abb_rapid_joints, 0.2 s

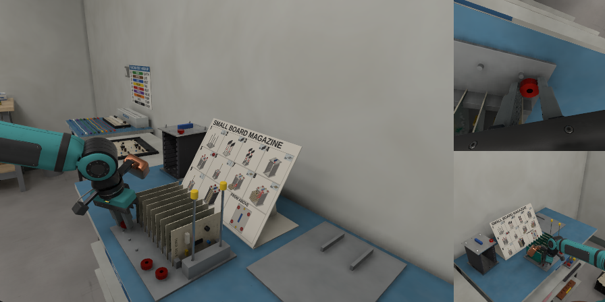R joints 22 -26 135 12 59 -48, 413 -97 23, 26 10 -96, -36 93 0, 24. Base. Camera 120 -718 463, 72 61 -32, 66 -75 4
MoveAbsJ [21.9,-25.7,134.8,12.5,59.4,-48.1], vmax, fine, tool0;
g_MoveTo 24.2;
Set_base [0.0,0.0,0.0];

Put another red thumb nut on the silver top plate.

MoveAbsJ [22.2,-26.2,134.0,12.4,60.8,-48.1], vmax, fine, tool0;
g_MoveTo 15.4;
